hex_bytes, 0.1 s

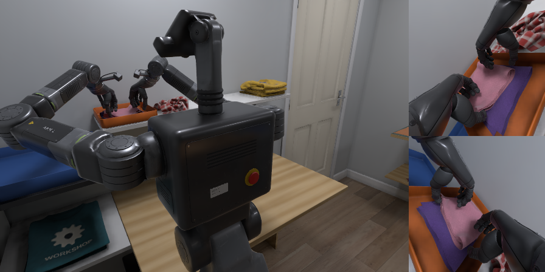R -314 227 1039, -12 99 7, -85 -14 51, 44, tips 14 17 124, 21 76 126, 4 76 125, -13 77 122, -28 78 110. L -416 231 973, -1 99 13, 5 13 -99, 44, tips 15 -17 124, 21 -76 125, 4 -76 125, -13 -76 121, -28 -78 110. Base. Camera 1493, -2 35 94, 100 5 0

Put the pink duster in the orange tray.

8127EA7BC8008008008BD8008008008008008008008008008008008008008008008138327EC7E57EE8028AE800800800800800800800800800800800800800800800800800800
